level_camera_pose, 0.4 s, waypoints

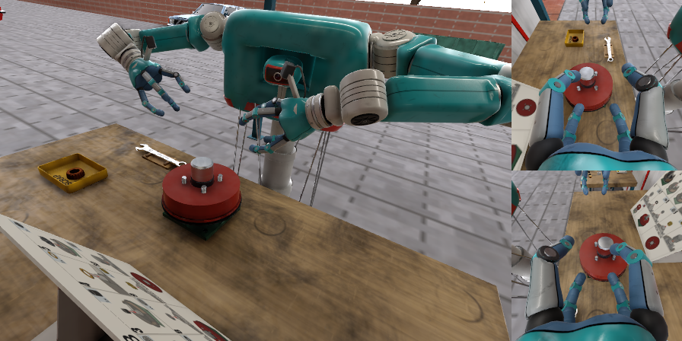R -196 214 642, 73 51 -46, -68 62 -39, 71, tips 0 -50 126, 34 0 127, 0 34 127, -35 0 127. L 26 213 506, -72 52 46, 7 -61 79, 80, tips 0 54 126, 39 0 127, 0 -39 127, -40 0 128. Base. Camera 488, 5 53 85, 100 -9 0
R451554411573551454432562461071t500500500i500500500m500500500r500500500 L507553376428552546507439579080t500500500i500500500m500500500r500500500 B500500500

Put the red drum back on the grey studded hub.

done
